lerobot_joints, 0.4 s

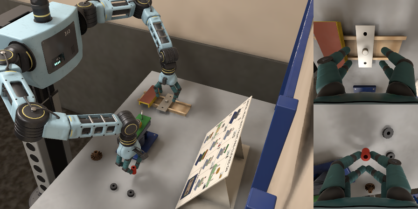R joints 81 38 -102 88 -97 72 -22, 503 -171 61, 1 0 -100, -27 -96 0, 13, tips 19 -15 131, 19 15 131, -19 6 128, -19 -6 128. L joints 90 61 -114 102 -95 66 42, 454 295 64, 0 0 -100, 100 -1 0, 68, tips 19 42 131, 19 -43 131, -19 -42 131, -19 42 131. Torso joints 781. Base. Camera 936 -879 1035, -32 71 -63, 90 43 1
{"right_j1.pos": 80.9, "right_j2.pos": 37.8, "right_j3.pos": -102.1, "right_j4.pos": 88.1, "right_j5.pos": -97.4, "right_j6.pos": 71.7, "right_j7.pos": -22.2, "right_grip.pos": 12, "right_thumb_x.pos": 18.9, "right_thumb_y.pos": -14.8, "right_thumb_z.pos": 130.5, "right_index_x.pos": 18.6, "right_index_y.pos": 14.9, "right_index_z.pos": 131.1, "right_middle_x.pos": -18.6, "right_middle_y.pos": 6.4, "right_middle_z.pos": 127.5, "right_ring_x.pos": -18.6, "right_ring_y.pos": -6.4, "right_ring_z.pos": 127.5, "left_j1.pos": 89.7, "left_j2.pos": 60.6, "left_j3.pos": -113.8, "left_j4.pos": 102.1, "left_j5.pos": -95.5, "left_j6.pos": 66.3, "left_j7.pos": 42.0, "left_grip.pos": 61, "left_thumb_x.pos": 18.6, "left_thumb_y.pos": 41.8, "left_thumb_z.pos": 130.6, "left_index_x.pos": 18.6, "left_index_y.pos": -42.6, "left_index_z.pos": 131.2, "left_middle_x.pos": -18.6, "left_middle_y.pos": -42.3, "left_middle_z.pos": 131.1, "left_ring_x.pos": -18.6, "left_ring_y.pos": 42.4, "left_ring_z.pos": 130.9, "t1.pos": 781.0, "forward.pos": 0.0, "left.pos": 0.0, "turn_left.pos": 0.0}

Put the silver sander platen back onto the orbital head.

{"right_j1.pos": 90.8, "right_j2.pos": 37.5, "right_j3.pos": -97.4, "right_j4.pos": 94.2, "right_j5.pos": -89.7, "right_j6.pos": 83.0, "right_j7.pos": -9.3, "right_grip.pos": 0, "right_thumb_x.pos": 18.9, "right_thumb_y.pos": -6.3, "right_thumb_z.pos": 127.7, "right_index_x.pos": 18.6, "right_index_y.pos": 1.4, "right_index_z.pos": 126.0, "right_middle_x.pos": -18.6, "right_middle_y.pos": 2.2, "right_middle_z.pos": 125.8, "right_ring_x.pos": -18.6, "right_ring_y.pos": -2.2, "right_ring_z.pos": 125.8, "left_j1.pos": 89.7, "left_j2.pos": 60.6, "left_j3.pos": -113.8, "left_j4.pos": 102.0, "left_j5.pos": -95.5, "left_j6.pos": 66.2, "left_j7.pos": 42.0, "left_grip.pos": 61, "left_thumb_x.pos": 18.6, "left_thumb_y.pos": 41.6, "left_thumb_z.pos": 130.6, "left_index_x.pos": 18.6, "left_index_y.pos": -42.3, "left_index_z.pos": 131.2, "left_middle_x.pos": -18.6, "left_middle_y.pos": -41.9, "left_middle_z.pos": 131.1, "left_ring_x.pos": -18.6, "left_ring_y.pos": 42.6, "left_ring_z.pos": 130.9, "t1.pos": 781.3, "forward.pos": 0.2, "left.pos": 0.0, "turn_left.pos": 0.0}
